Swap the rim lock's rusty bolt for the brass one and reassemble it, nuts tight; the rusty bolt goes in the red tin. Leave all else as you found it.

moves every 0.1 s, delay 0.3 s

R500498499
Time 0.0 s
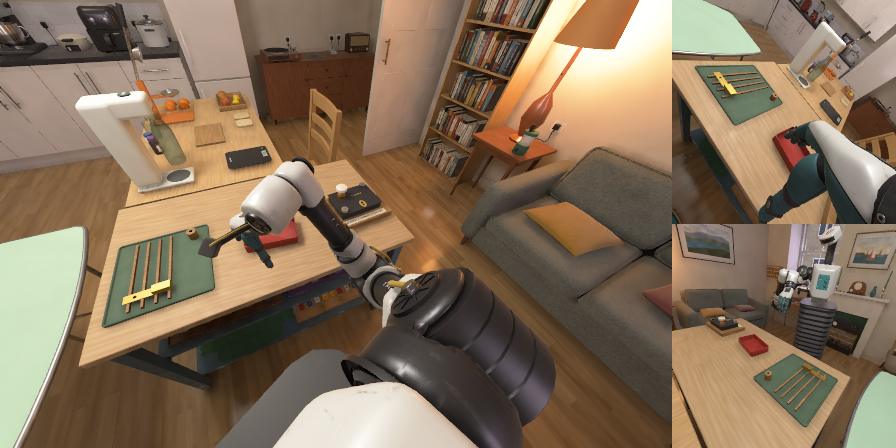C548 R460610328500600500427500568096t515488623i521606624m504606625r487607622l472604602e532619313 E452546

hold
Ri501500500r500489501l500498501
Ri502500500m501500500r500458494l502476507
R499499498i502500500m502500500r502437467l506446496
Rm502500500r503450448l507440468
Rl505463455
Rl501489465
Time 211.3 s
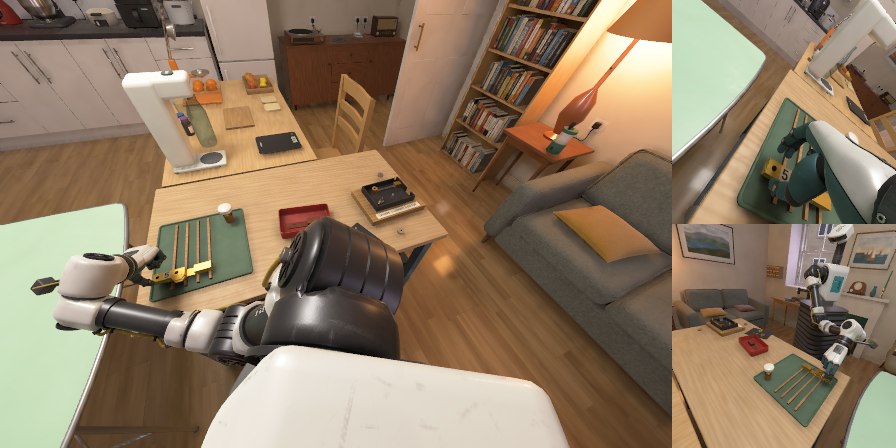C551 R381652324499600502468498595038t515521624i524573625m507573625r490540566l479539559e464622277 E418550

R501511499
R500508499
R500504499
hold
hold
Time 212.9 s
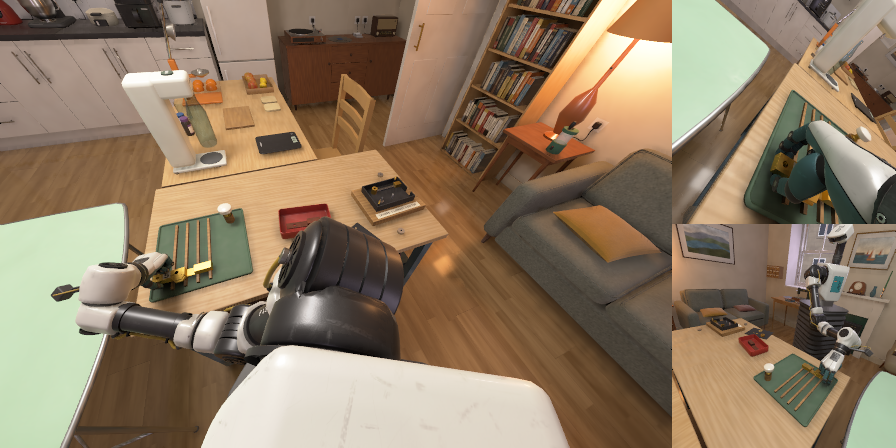C551 R381661325499600502468498595025t515525624i524564626m507566626r490540566l479539559e466623277 E418550

Ri499491498m500491497r500500497
Rt502516496r500500497l501501498
Rr500500497l501501498
hold
Rr500501497l500500498
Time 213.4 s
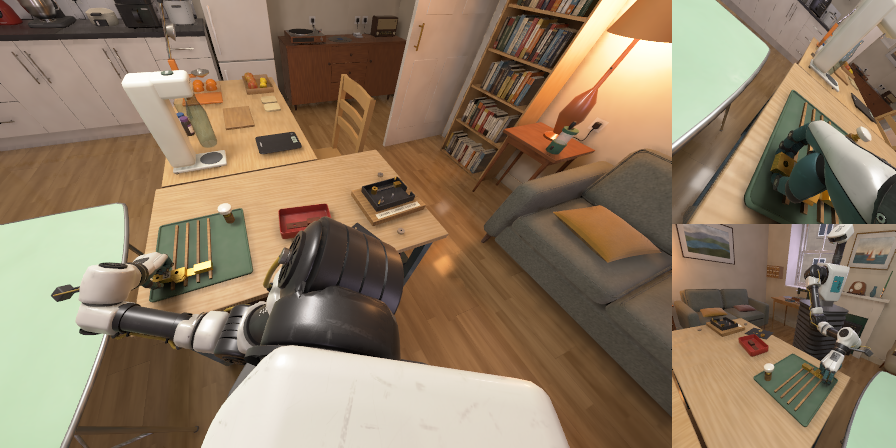C551 R381661325499600502468498595021t515528624i524564625m506564625r490540562l479539556e466623277 E418550

hold
Rr500501498l500500498
hold
Rr499501498l500501498
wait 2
R500498499500501501500r500502499l500501500
R500497500
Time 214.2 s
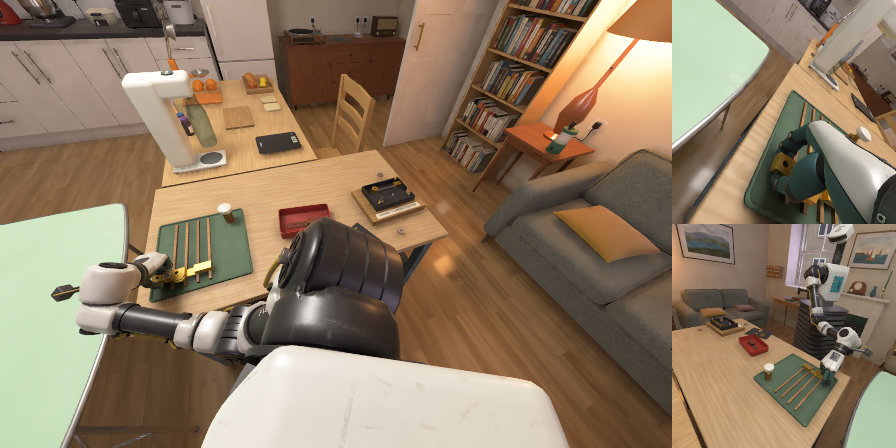C551 R381661325499600502468498595021t515528624i524563625m507564625r490541557l479541551e466623277 E418550

R499498500
hold
hold
hold
hold
hold
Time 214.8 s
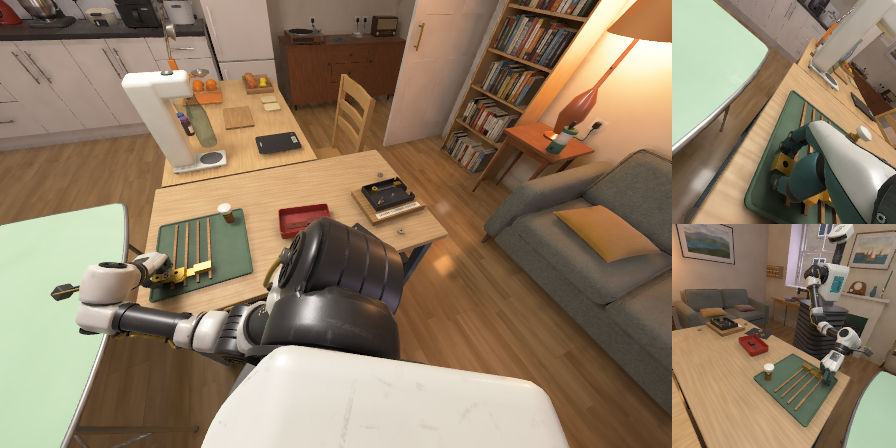C551 R380661325499600502469498595021t515528624i524563625m507564625r490543556l478542551e466623277 E418550

hold
Rt501509498i499496499m500496499
Rt499500500i500499500m500499500
Rt500498500i500502500m500502500
Rt500496500i500504500m500504500
Rt500493500i500510500m500509500r500499502l500499501
Ri500508500r500496503l501498505
Rt500498500m500504500r500499505l500499503
Ri500501500r500499503l501499505
Rr500501505l501499504
hold
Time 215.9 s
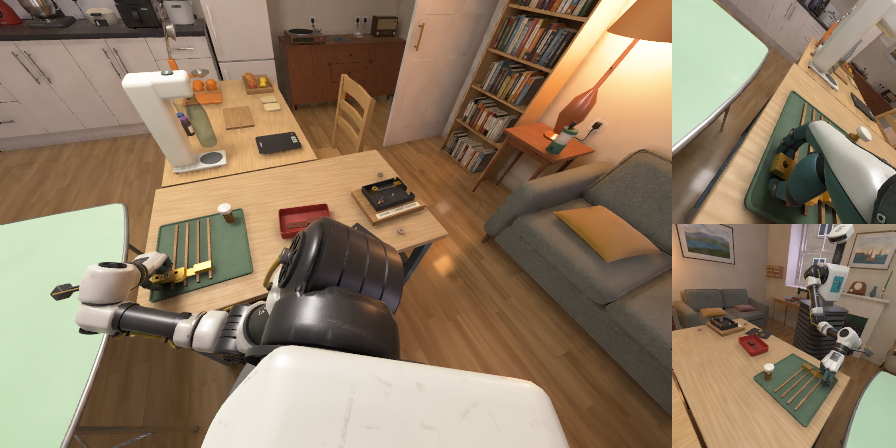C551 R380661325499600502469498595038t515520625i524573626m507573626r490541558l478540554e466623278 E418550

Rr500501503l500500502
Rr500500502l500500501
hold
R501497499r500499501
R501490499r500499501
R501481499
R500473499
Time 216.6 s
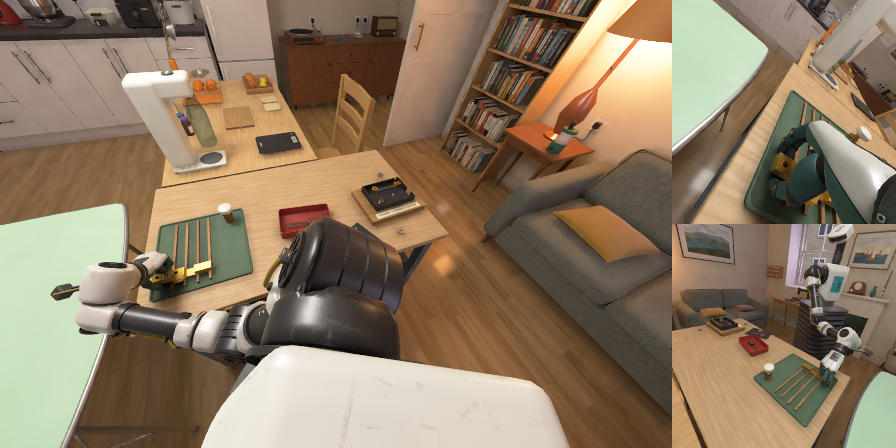C551 R380661325499600502469498595038t515520624i524573626m507573626r490541565l479539559e466623278 E418550

R500470499
R501469499
R501469499
R501469499
R500469499
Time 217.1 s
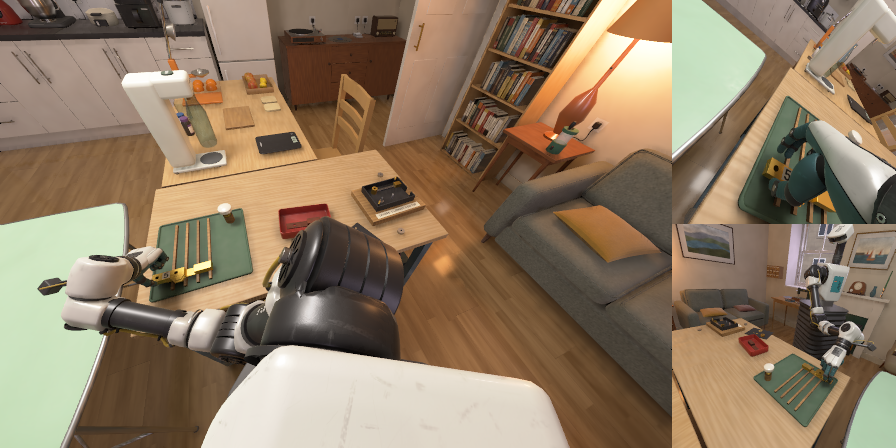C551 R380653325498600502469497595038t515520624i524573626m507573626r490540566l479539559e465622278 E418550

R501473499
R501478499
R501486499
R501493499500500499500
hold
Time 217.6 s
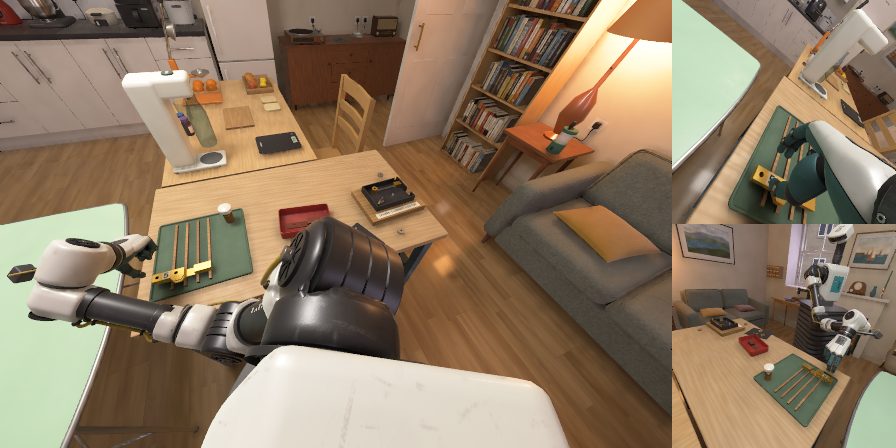C551 R380639325498600502469497595038t515520624i524573626m507573626r490540566l479539559e461620278 E418550

hold
hold
B498498496
B492493484
B484487466
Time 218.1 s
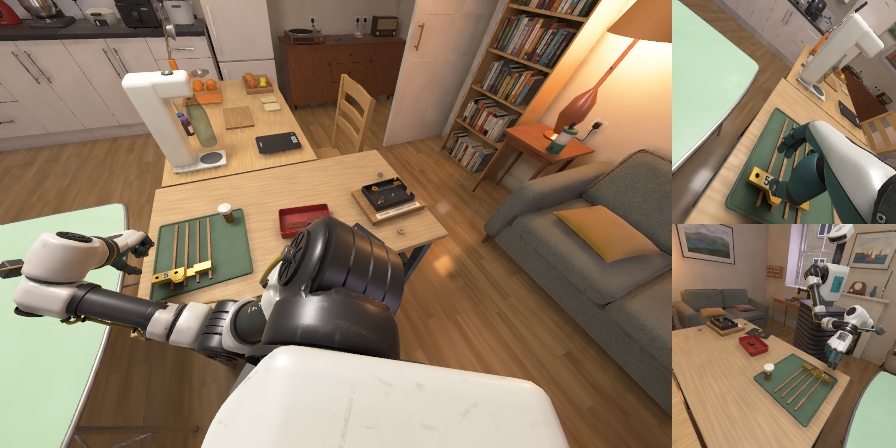C551 R381636325499600502469498595038t515520624i524573626m507573626r490540566l479539559e460619278 E418550

B475481450
B469476438
R503498501 B466473432
B465473431
B468475436
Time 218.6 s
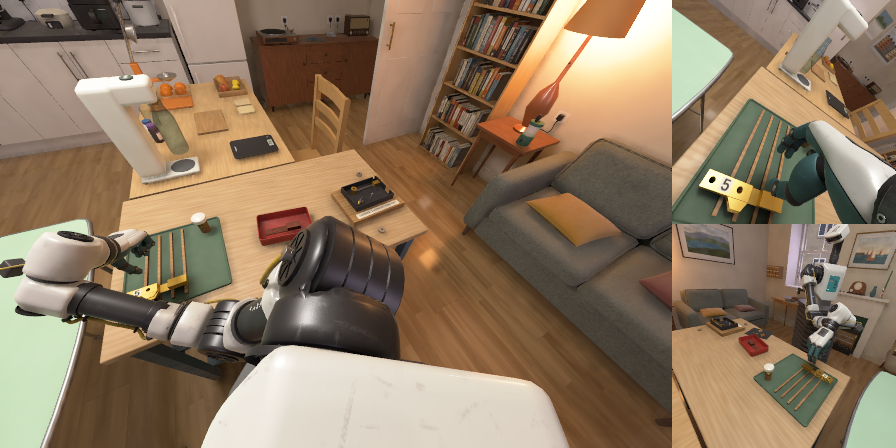C550 R382636325500600502469498595038t515520624i524573626m507573626r490540566l479539559e459619277 E418550

B473479446
B481485460
B490492479
hold
hold
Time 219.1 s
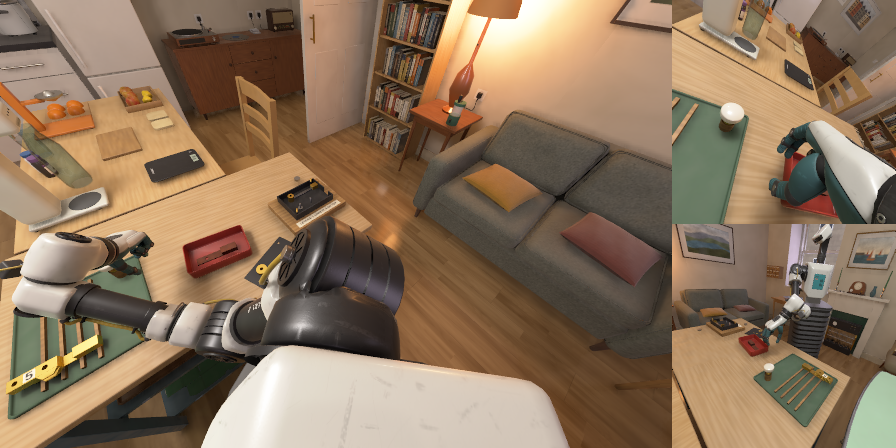C551 R380636324499600502469498595038t515521624i524573626m507573626r490540566l479539559e459619277 E418550

hold
hold
hold
hold
hold
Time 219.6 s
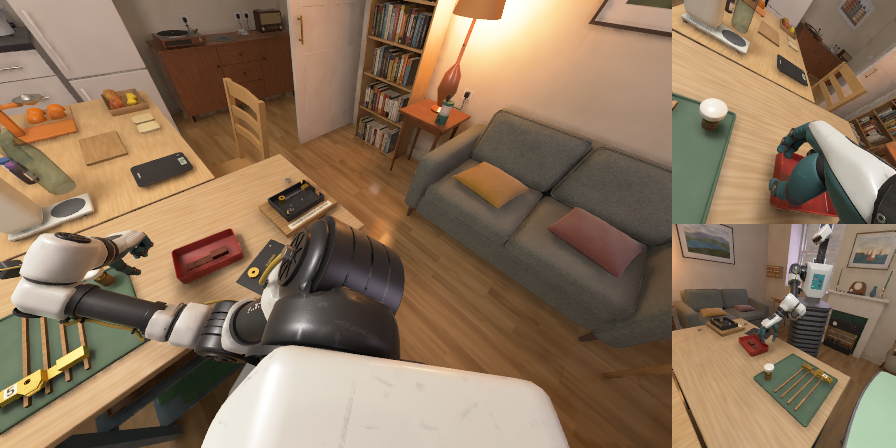C551 R381636325500600502469498595038t515521624i524573626m507573626r490540566l479539559e460619278 E418550

hold
hold
R501498499 E510500
E535499
E569497
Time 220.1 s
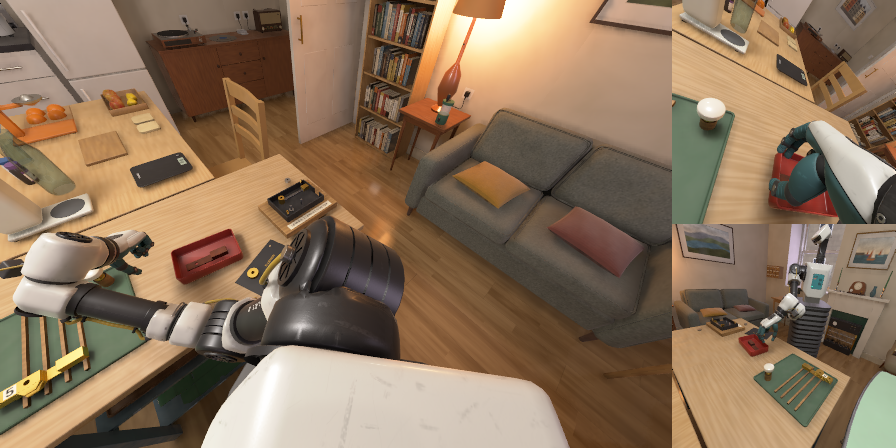C551 R380636325499600502469498595038t515521624i524573626m507573626r490540566l479539559e460619278 E418550

E599495
E616494
E612494
E589495
E554497
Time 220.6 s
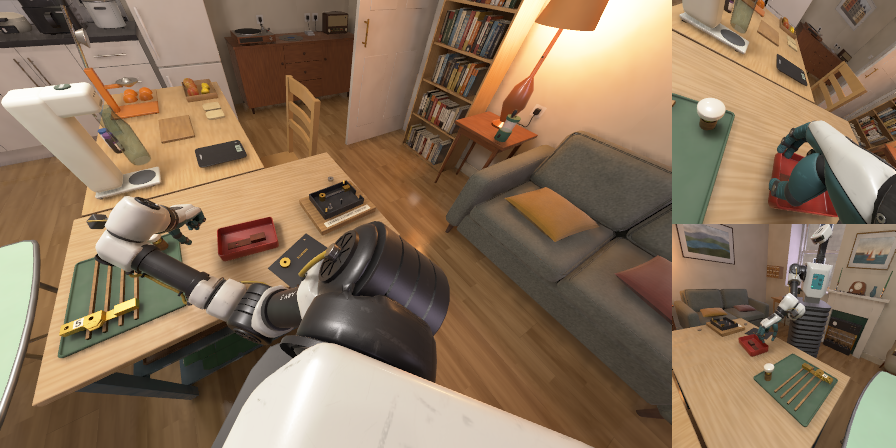C551 R412636355500600502496498600038t515521624i524573626m507573626r490540566l479539559e475619288 E433549

hold
hold
hold
hold
hold
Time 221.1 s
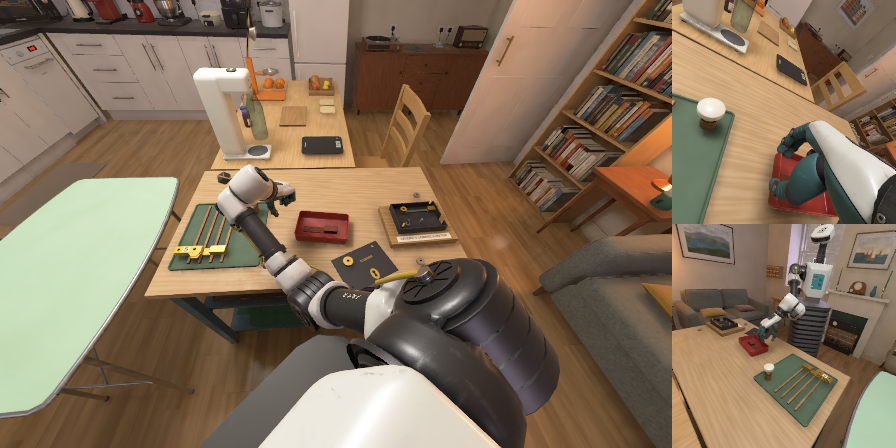C550 R463636380501600502532498595038t515521624i524573626m507573626r490540566l479539559e498619295 E454548

hold
R497491497500497500500
R493485495500492500500t500495500i500505500m500505500
R484486491501483500500t500491500i500509500m500509500
R477493487501474500500
R472498484501467500500
R470498483502465500500
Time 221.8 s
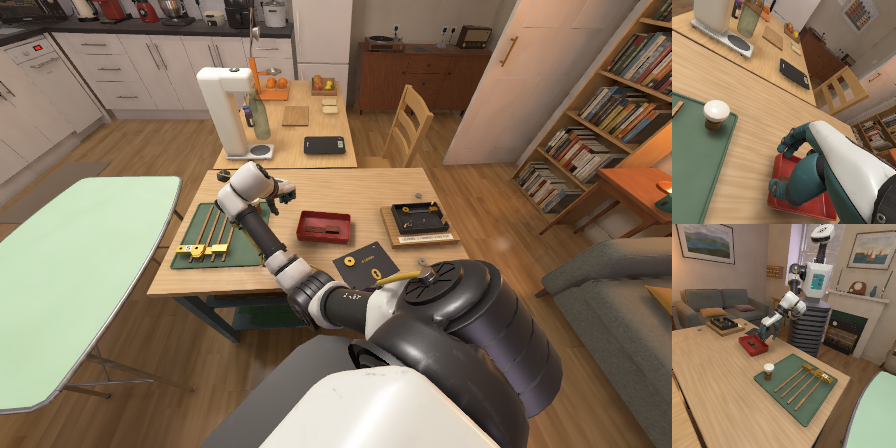C550 R463633379501600502527498596043t515518625i524576626m507576626r490540566l479539559e498619294 E455548

R469498483502464500500
R468498483501464501500
R469498483501464501500
R469499483501463501500
R470499483501464501500
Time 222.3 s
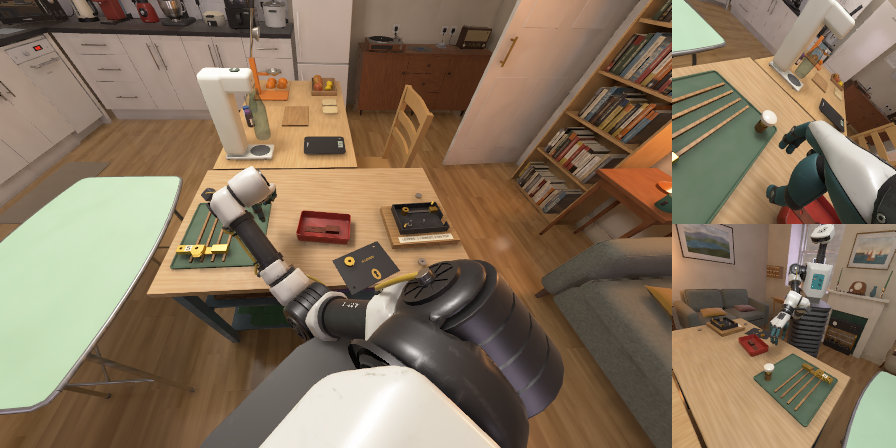C550 R449633373499600504473496596055t515512625i524582626m507582626r490540566l479539559e496621289 E455548

R469498483501464501500
R469498483501464501500
R469498483501463501500
R469499484500463501500
R469501484500465502500
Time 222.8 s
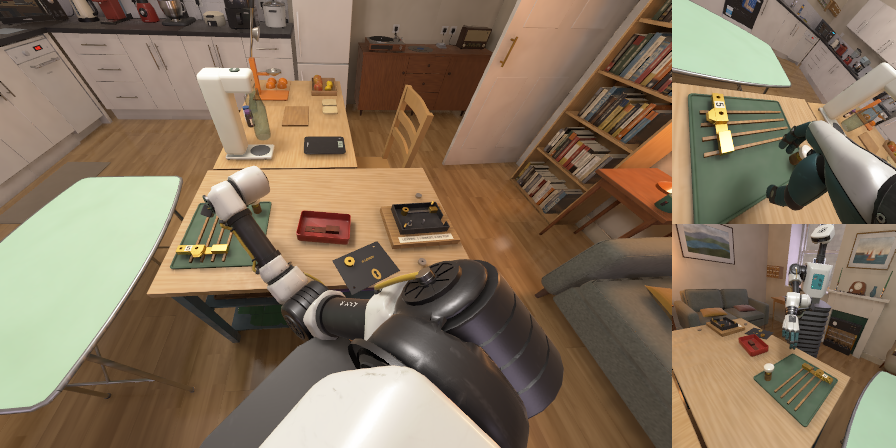C550 R434633365496600504423494564055t515512625i524582626m507582626r490540566l479539559e495620289 E455548

R472509485499468502500
R476519487500472501500
R483528491500480501500
R489533493500487501500
R496530496500494500500
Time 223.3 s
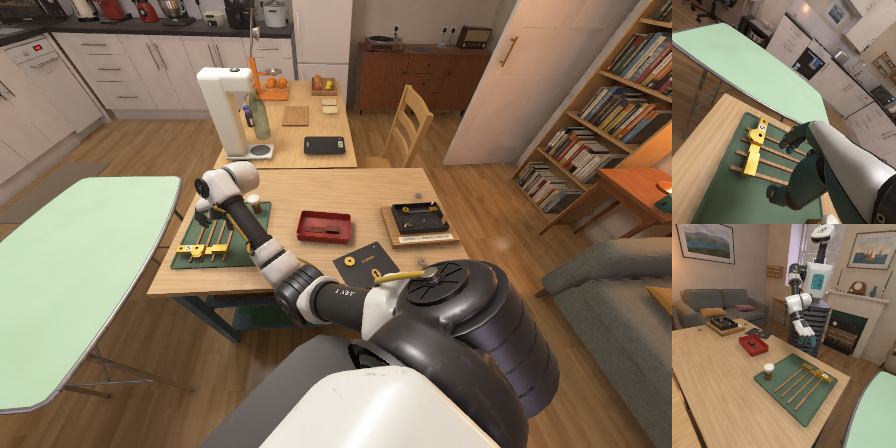C550 R419635358492600501401492512055t515512625i524582626m507582626r490540566l479539559e492614296 E455548

R499524497500497500500
R500513499
hold
hold
hold
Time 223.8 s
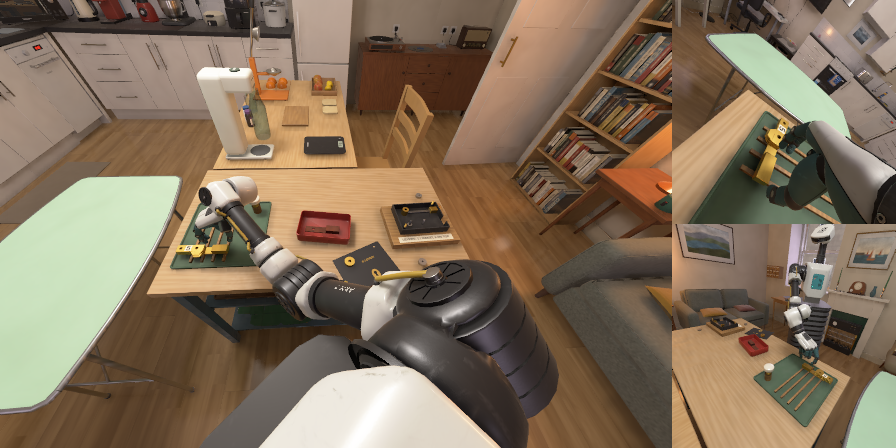C550 R415649356492600499400492495055t515512625i524582626m507582626r490540566l479539559e491612298 E455548

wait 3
R497505496
R494512495
R494519495
R497519498
R500516498
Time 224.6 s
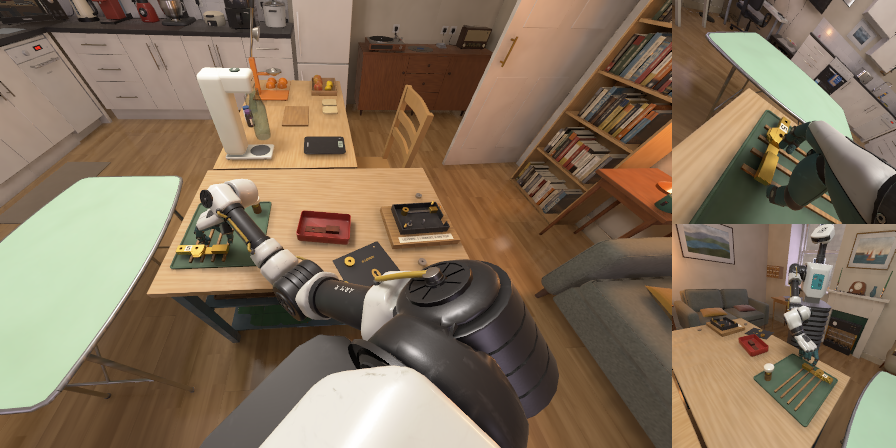C550 R414651355491600499400491495055t515512625i524582626m507582626r490540566l479539559e491613298 E455548

R501511499
R500505499
R500501499
hold
Rt500506500i500495500m499495500
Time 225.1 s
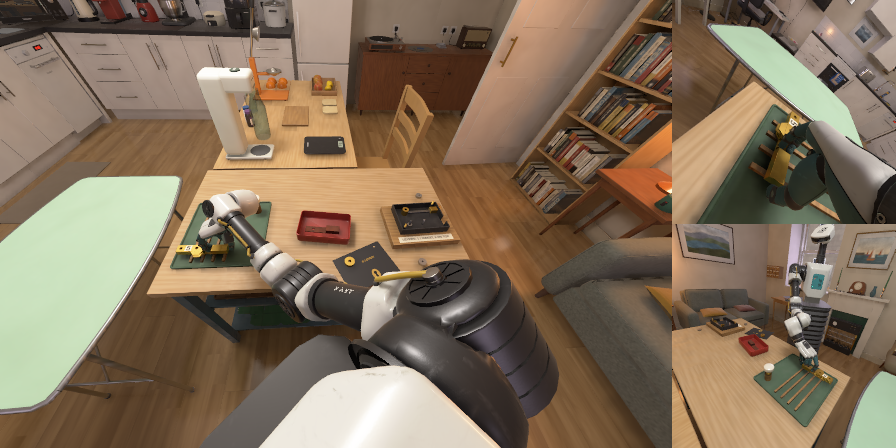C550 R413659355492600499400492495055t515512625i524582626m507582626r490540566l479539559e491613297 E455548

hold
Rt500506500i500495500m500494500
Rt500500499i500500499m500500499
Rt501513498i499493499m500493498r500500499l500500499
Rt502528494i499486498m500486496r500500497l500500497
Rt503538488i498480496m499480494l501500497
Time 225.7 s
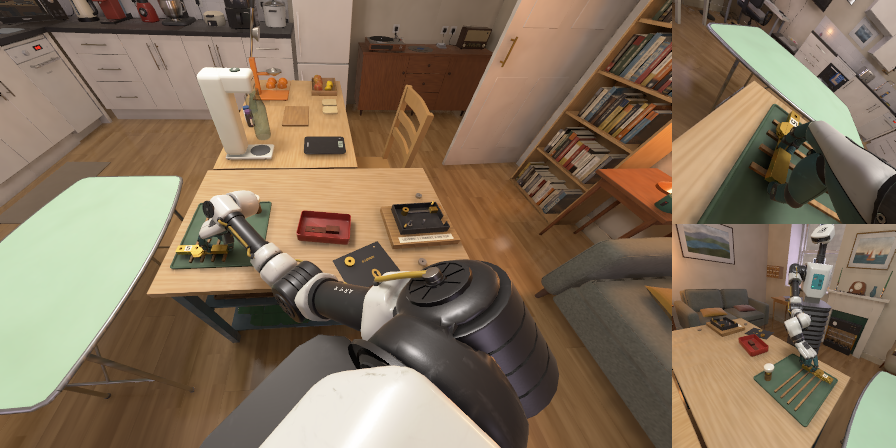C550 R413660355491600499400491495048t515516625i524579626m506579626r490540566l479539559e491613297 E455548

Rr500500497
Rt504537488i498479496m499479494r500500497l501501498
R500498499l500500498
Rr500500497l500500498
Ri498479495l500500498
Rr500501497l500501498
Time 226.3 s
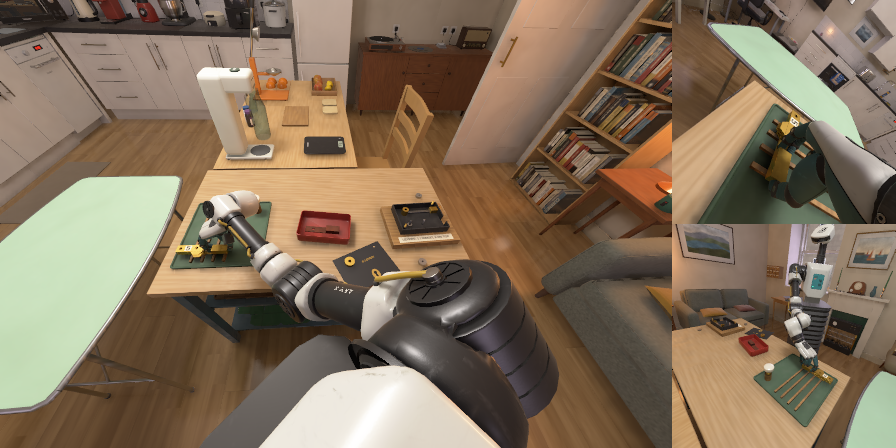C550 R413660355492600499400492495044t515519624i524578625m506578625r490540561l479540555e491613297 E455548

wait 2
R501496499500500502500r499501499l500501499
R501494499500500504500
R501490499
R500486499500500503500t503538487r500501499
R499482499
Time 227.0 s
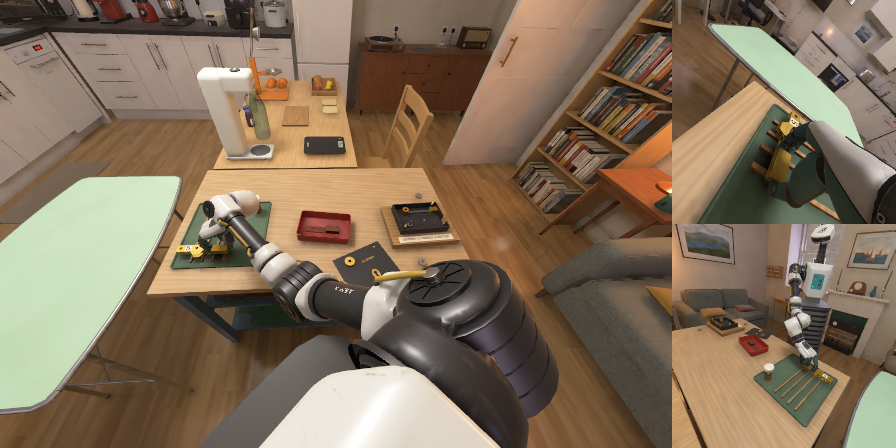C550 R414660355491600499401491495044t515518624i523577625m506577626r490541557l478541552e491613297 E455548

R499482498
R500485499
R500490499500500502500
hold
hold
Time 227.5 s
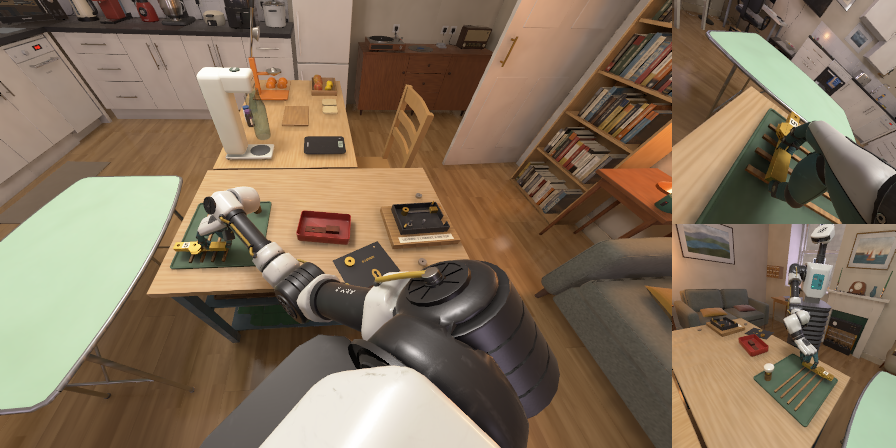C550 R414655354489599499401489495044t515518624i523577625m506577626r490542556l478542551e492614296 E455548

hold
R500489498
R500482498
R499476499
R500476499
R500476499
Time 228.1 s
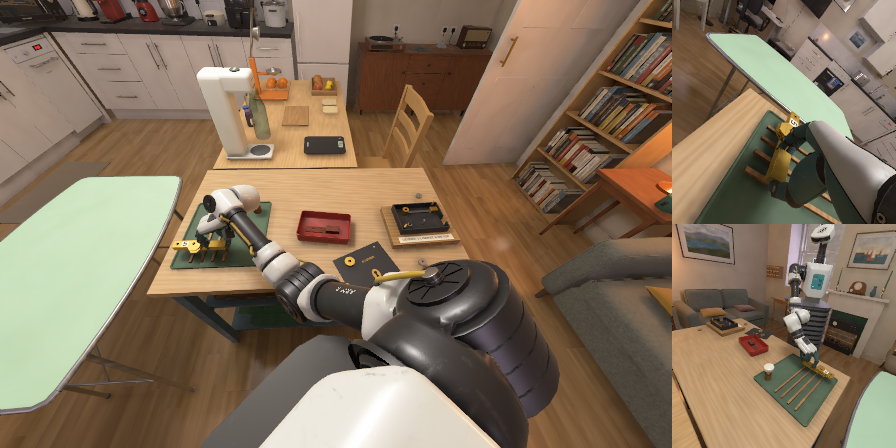C550 R414653354488599499401488495044t515518624i523577625m506577626r490542556l478542551e492614297 E455548

R500476498
R500475498
R500475498
R500477499
R500481499
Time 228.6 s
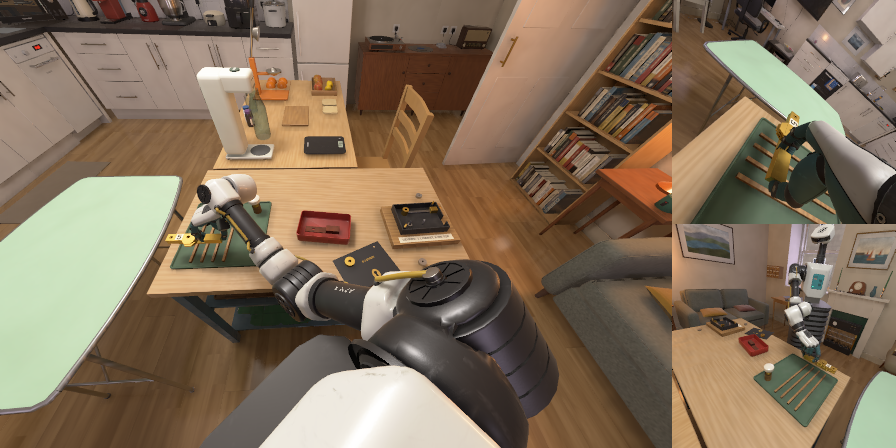C550 R414645355488599499401488495044t515518624i523577625m506577626r490542556l478542551e491613297 E455548

R500488499
hold
hold
hold
B499497496
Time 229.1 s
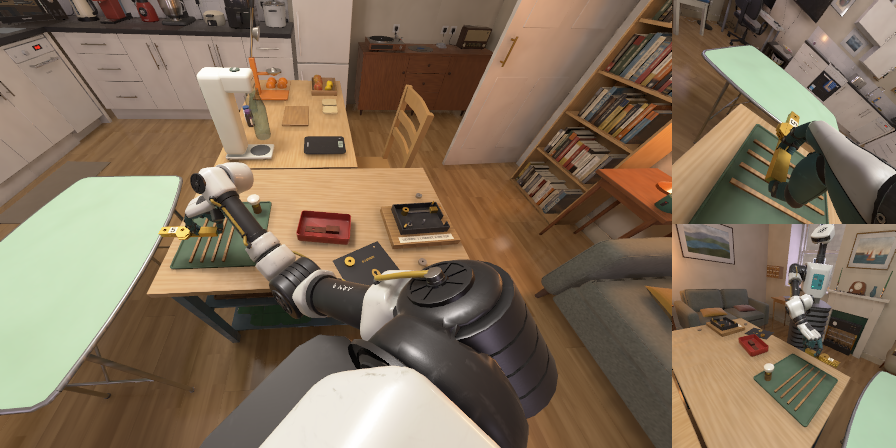C550 R414635355488599499401488495044t515518624i523577625m506577626r490542556l478542551e489611298 E455548

B496489489
R501496499500500502500 B493480479
B490471469
R505496501 B487464461
B485458455
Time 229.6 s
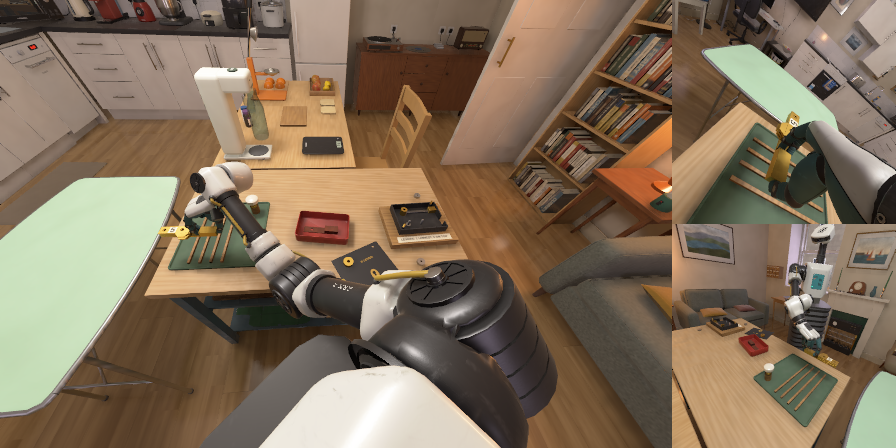C550 R414636355488599499401488495044t515518624i523577625m506577626r490542556l478542551e491611299 E455548

B483455452
B482453449
B482453449
B484455452
B485459456
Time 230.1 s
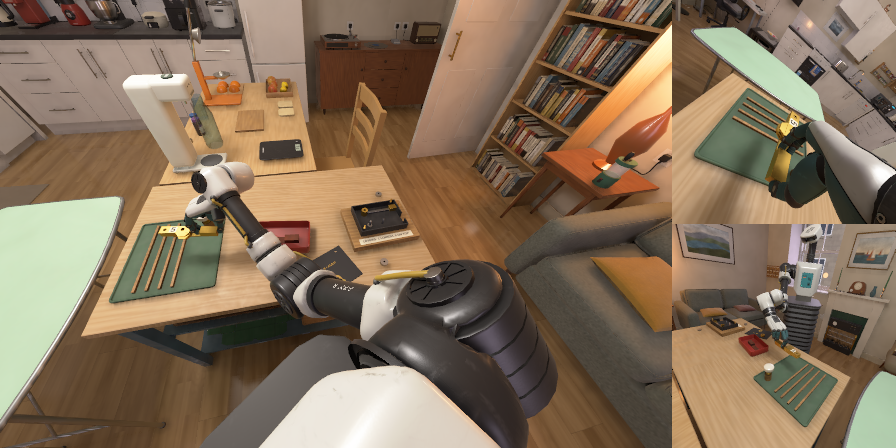C550 R414635354487599499401487495044t514518624i523577625m506577626r490542556l478542551e490611298 E455548

B487465462
B489472469
B493481479
B497490489
hold
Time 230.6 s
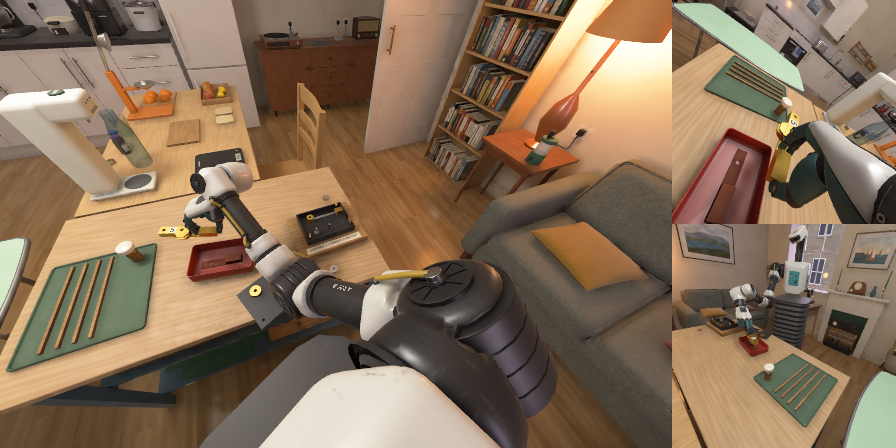C551 R413636354487599499401487495044t515518624i523577625m506577626r490542556l478542551e489611297 E455548

hold
hold
hold
hold
hold
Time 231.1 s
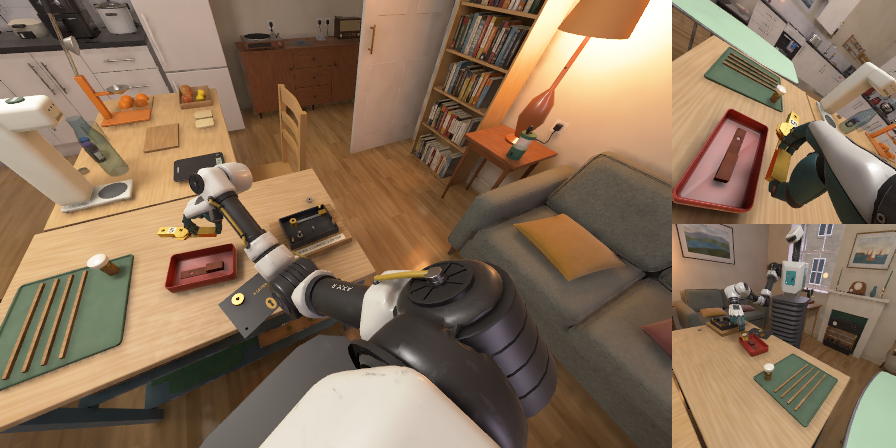C550 R413636354488599499401488495044t514518624i523577625m506577626r490542556l478542551e489611298 E455548

hold
hold
hold
hold
hold
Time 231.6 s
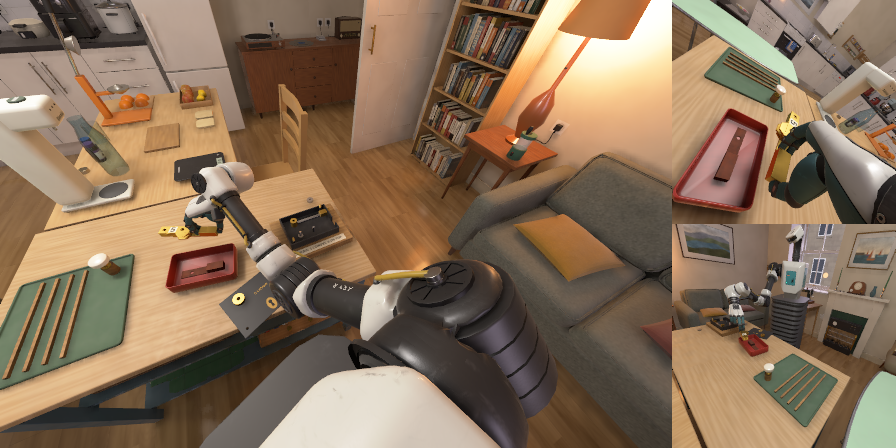C550 R414635354487599499401487495044t514518624i523577625m506577626r490542556l478542551e489611298 E455548

E511500
E536502
E570504
E599505
E614506
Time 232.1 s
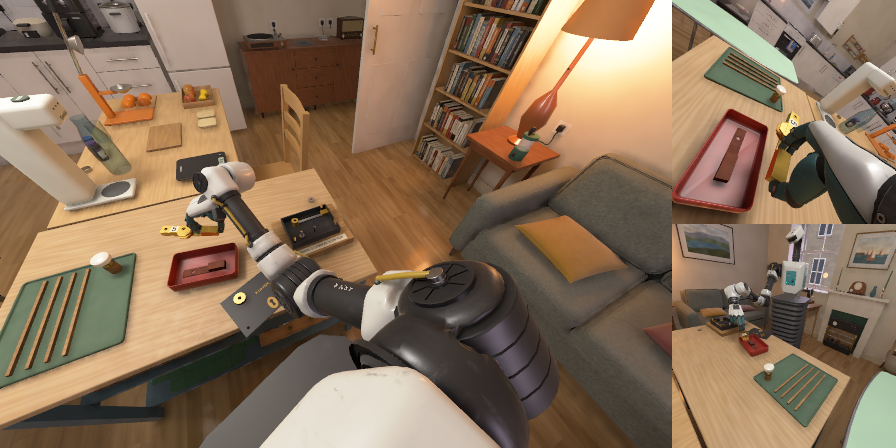C550 R416635356487599499401487497044t514518624i523577625m506577626r490542556l478542551e491611298 E456548

E609506
E583505
hold
hold
hold
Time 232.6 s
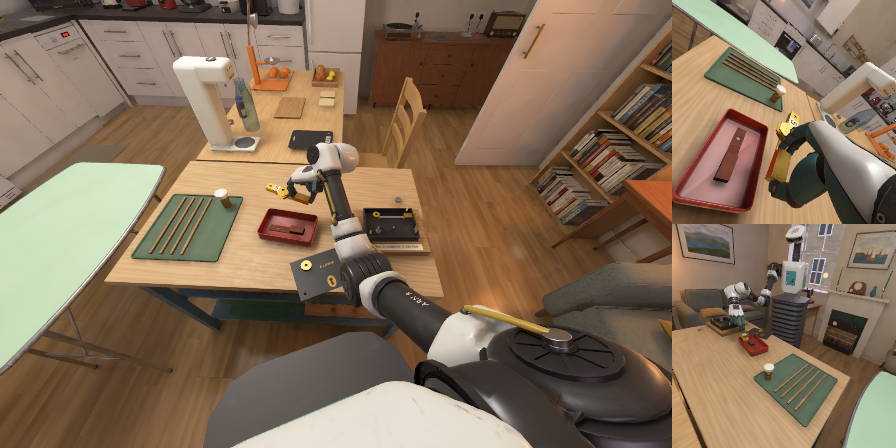C553 R487635383489599505411487544044t514518624i523577625m506577626r490542556l478542551e526610297 E485550

hold
hold
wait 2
R503489497
R508482495501499501500
R520482492501497501500
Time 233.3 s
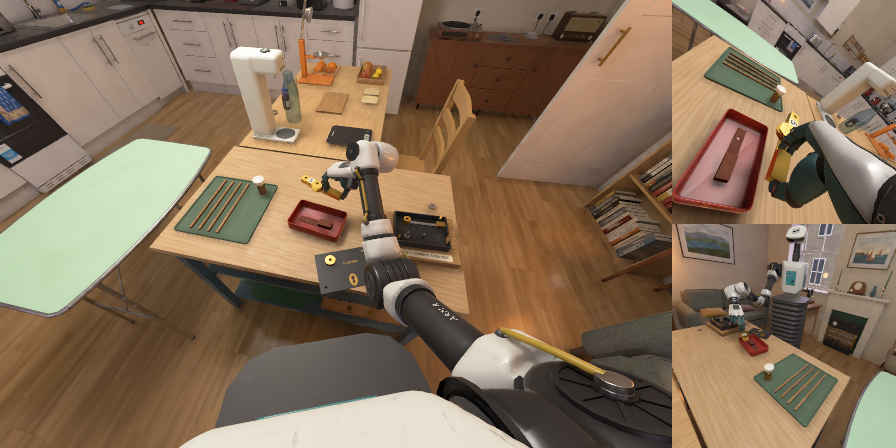C553 R506635384489599507417487555044t514518624i523577625m506577626r490542556l478542551e533610294 E491550

R531489488500496501500
R539496485500495500500
R541496484500495501500
R541496484501494501500
R541496484501494501500
